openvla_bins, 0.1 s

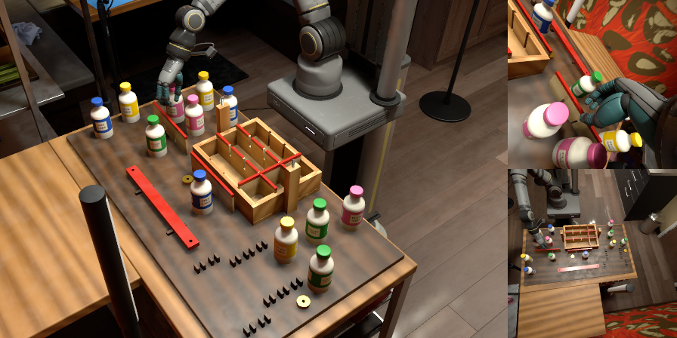R -218 -184 1444, 0 74 67, -61 53 -58, 17, tips 13 25 105, 20 54 105, 5 54 105. Base. Camera 977, 0 -73 -68

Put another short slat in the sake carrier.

125 133 128 128 137 138 53 128 128 128 128 128 128 128 128 128 128 128 128
